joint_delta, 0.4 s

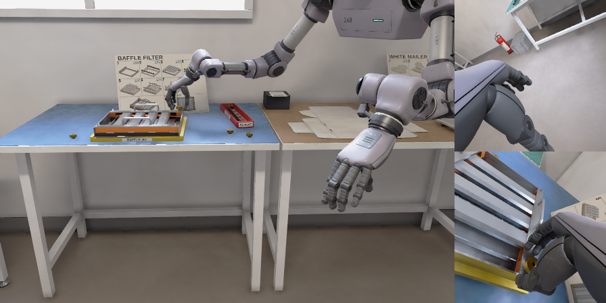R joints 9 35 85 11 -65 41, 506 -566 855, 0 0 -100, 77 -64 0, 41, tips 15 19 124, 23 74 125, 5 74 125, -13 75 122, -34 75 109. L joints 22 22 84 23 -70 -2, 593 424 884, 0 0 -100, -100 0 0, 96, tips 15 12 123, 26 -105 124, 5 -106 125, -16 -106 122, -40 -102 103. Torso joints 480. Base. Camera 1176 867 1225, -51 -79 -34, -84 54 1

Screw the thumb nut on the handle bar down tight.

R479480548471473520499t500500500i500500500m500500500r500500500l500500500 L499499501499500501500 B500500500
